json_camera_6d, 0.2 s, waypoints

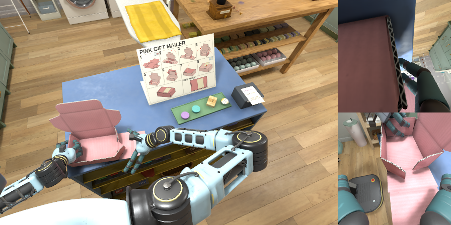R -181 171 815, -77 39 51, -6 -83 55, 112, tips 18 -93 114, 19 93 114, -19 95 113, -19 -95 112. L -442 152 837, -15 -27 95, -99 -2 -17, 24, tips 19 12 131, 19 -28 135, -19 -7 131, -19 19 132. Base. Camera 1627, 2 -56 -83
{"right": {"position": [-0.181, 0.171, 0.815], "rotation": [-0.640, -0.395, -0.659, -0.059, -0.830, 0.555], "gripper": 0.112, "thumb": [0.018, -0.093, 0.114], "index": [0.019, 0.093, 0.114], "middle": [-0.019, 0.095, 0.113], "ring": [-0.019, -0.095, 0.112]}, "left": {"position": [-0.442, 0.152, 0.837], "rotation": [-0.069, 0.963, 0.262, -0.986, -0.025, -0.167], "gripper": 0.024, "thumb": [0.019, 0.012, 0.131], "index": [0.019, -0.028, 0.135], "middle": [-0.019, -0.007, 0.131], "ring": [-0.019, 0.019, 0.132]}, "base": [0.000, 0.000, 0.000]}

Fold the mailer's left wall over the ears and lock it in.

{"right": {"position": [-0.176, 0.157, 0.829], "rotation": [-0.632, -0.337, -0.698, -0.166, -0.820, 0.547], "gripper": 0.112, "thumb": [0.018, -0.094, 0.112], "index": [0.019, 0.095, 0.112], "middle": [-0.019, 0.095, 0.112], "ring": [-0.019, -0.095, 0.112]}, "left": {"position": [-0.442, 0.152, 0.836], "rotation": [-0.067, 0.962, 0.263, -0.986, -0.023, -0.165], "gripper": 0.021, "thumb": [0.019, 0.009, 0.130], "index": [0.019, -0.029, 0.135], "middle": [-0.019, 0.006, 0.124], "ring": [-0.019, 0.013, 0.130]}, "base": [0.000, 0.000, 0.000]}
